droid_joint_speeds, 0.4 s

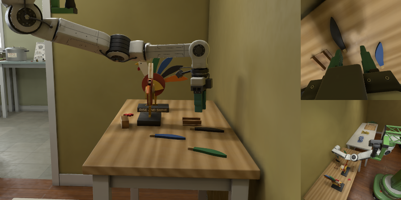R joints -33 70 66 47 -60 -90 11, 977 83 903, 5 -2 -100, -32 -95 0, 46. Torso joints 439. Base. Camera 859 -1178 1175, -6 98 -19, 100 6 0

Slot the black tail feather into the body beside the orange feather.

[0.16, -0.01, -0.04, -0.36, 0.05, 0.07, 0.05, 0.51, 0.000, 0.000, 0.000, 0.000]
